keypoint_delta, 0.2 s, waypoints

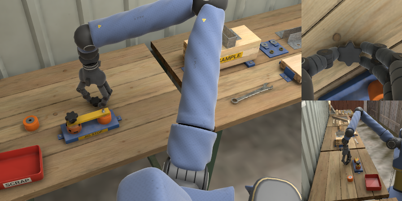R -228 1003 1005, 0 100 0, 96 -1 -28, 35, tips 0 -33 176, 15 25 177, -15 25 178. Base. Camera 1035, 0 71 71, 100 0 0

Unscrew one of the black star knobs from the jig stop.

R500501500495499501504499499t500499500i500501500m500501500 B500500500
